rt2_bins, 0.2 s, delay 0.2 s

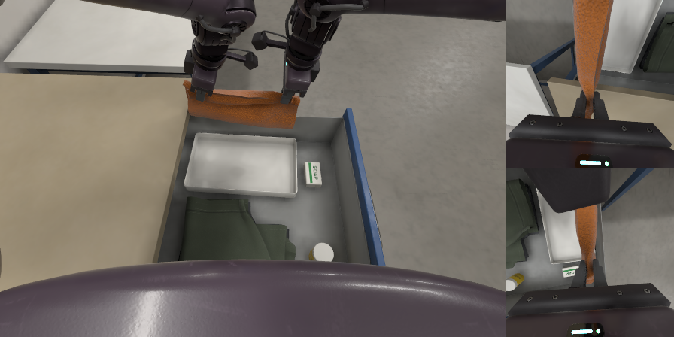R 578 -82 297, 18 12 -98, 98 -6 17, 11. L 590 129 295, 19 31 -93, -98 10 -16, 12. Base. Head 0 60. Camera 124 -1 730, 49 0 -87, 0 -100 0

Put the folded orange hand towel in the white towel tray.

0 132 126 111 129 129 127 238 133 126 111 131 127 126 237 128 128 128 128 128
